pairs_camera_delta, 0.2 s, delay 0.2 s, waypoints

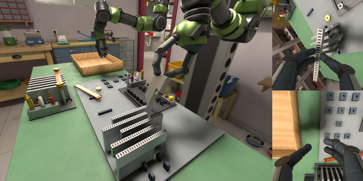R -216 -227 789, -2 88 48, 63 38 -68, 28, tips 0 -23 145, 12 22 146, -12 23 147. L 72 -48 344, -58 80 17, 81 57 13, 7, tips 0 12 145, 12 -11 146, -12 -11 146. Base. Camera 348, 2 -88 -47

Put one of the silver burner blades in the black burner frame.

R: position x=+0 y=+1 z=-1 grip=-1 thumb thumb_x=+0 thumb_y=+1 thumb_z=+0 index index_x=+0 index_y=+0 index_z=+0 middle middle_x=+0 middle_y=+0 middle_z=+0 | L: position x=-6 y=-28 z=+54 rotation rx=+20.4 ry=-48.9 rz=-7.0 grip=-7 thumb thumb_x=+0 thumb_y=-14 thumb_z=-6 index index_x=+0 index_y=+10 index_z=-4 middle middle_x=+0 middle_y=+10 middle_z=-4 | base forward=+0 left=+0 turn_left=+0.0
